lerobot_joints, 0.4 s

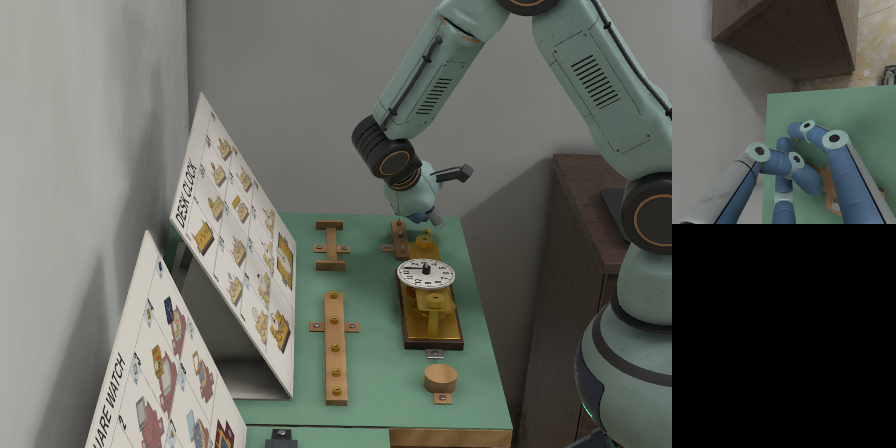R joints 19 20 123 -50 53 -34, 254 -273 842, -39 -57 -73, 42 59 -69, 20, tips 0 27 99, 12 7 147, -11 6 148. Torso joints 166. Base. Camera 470 1387 1687, -3 -89 -46, -100 2 4
{"j1.pos": 19.1, "j2.pos": 19.8, "j3.pos": 122.9, "j4.pos": -50.0, "j5.pos": 53.3, "j6.pos": -33.9, "grip.pos": 14, "thumb_x.pos": 0.0, "thumb_y.pos": 27.4, "thumb_z.pos": 98.9, "index_x.pos": 11.8, "index_y.pos": 6.8, "index_z.pos": 146.5, "middle_x.pos": -11.1, "middle_y.pos": 6.2, "middle_z.pos": 148.2, "t1.pos": 166.0, "forward.pos": 0.0, "left.pos": 0.0, "turn_left.pos": 0.0}

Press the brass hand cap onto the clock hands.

{"j1.pos": 19.1, "j2.pos": 19.8, "j3.pos": 122.9, "j4.pos": -50.0, "j5.pos": 53.3, "j6.pos": -33.9, "grip.pos": 18, "thumb_x.pos": 0.0, "thumb_y.pos": 26.8, "thumb_z.pos": 97.4, "index_x.pos": 16.4, "index_y.pos": 9.8, "index_z.pos": 146.4, "middle_x.pos": -15.7, "middle_y.pos": 9.2, "middle_z.pos": 148.2, "t1.pos": 166.0, "forward.pos": 0.1, "left.pos": 0.1, "turn_left.pos": 0.0}
